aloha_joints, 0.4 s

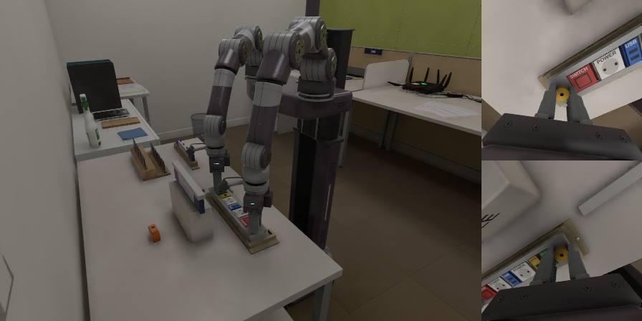R joints -41 64 26 56 0 34 -117, 427 135 60, 1 1 -100, -37 -93 -1, 25. L joints 29 51 36 71 0 21 108, 426 396 60, 1 0 -100, -67 -74 -1, 23. Torso joints 828. Base. Camera 774 973 606, -42 -79 -45, -88 47 -2
[0.514, 0.895, 0.628, 1.241, 0.001, 0.368, 1.893, 0.25, -0.723, 1.115, 0.450, 0.971, 0.000, 0.592, -2.036, 0.26, 0.828, 0.000, 0.000, 0.000]

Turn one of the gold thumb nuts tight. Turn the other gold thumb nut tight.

[0.516, 0.894, 0.629, 1.243, 0.004, 0.368, 1.705, 0.00, -0.723, 1.113, 0.451, 0.974, -0.003, 0.591, -1.849, 0.00, 0.828, 0.000, 0.000, 0.000]
